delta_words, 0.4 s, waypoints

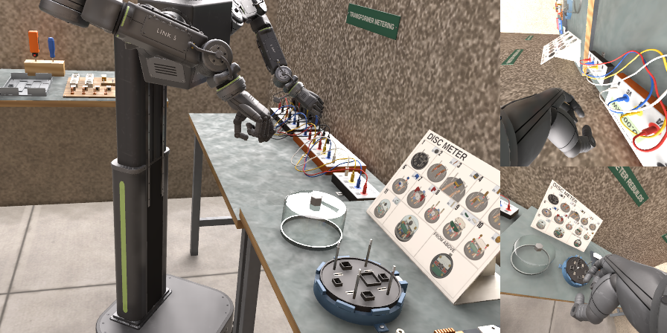R 38 379 992, 0 100 0, 98 0 -19, 12, tips 14 22 91, 14 57 92, 5 37 62, -8 34 55, -18 33 50. L 308 542 1757, 69 67 28, -39 1 92, 8, tips 14 -25 90, 15 -54 92, 5 -36 62, -8 -34 55, -18 -33 50. Base. Camera 731, 3 40 91, 100 -8 0

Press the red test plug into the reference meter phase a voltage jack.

R right 0 close 1t500499500i501500500m500500500r500500500l500500500 L right 14 down 85 away 40 tipaway 5 cw 12 tipright 15 close 1t500500500i500500500m500499500r500500499l500500500 B500500500
